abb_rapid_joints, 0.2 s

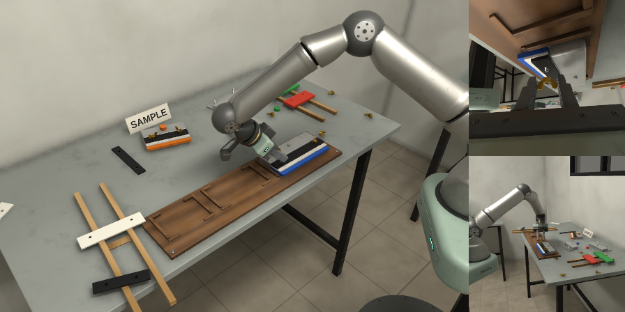R joints 24 56 34 83 -45 96 -10, 513 -116 68, -58 -40 -71, 56 -83 0, 31. Torso joints 536. Camera 481 813 768, 13 -78 -61, -99 -17 0
MoveAbsJ [23.7,55.7,33.6,83.2,-45.0,95.9,-10.5], vmax, fine, tool0;
g_MoveTo 30.6;
Set_torso [535.8];

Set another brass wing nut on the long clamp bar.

MoveAbsJ [23.4,56.3,33.4,82.9,-45.2,95.5,-10.4], vmax, fine, tool0;
g_MoveTo 0.2;
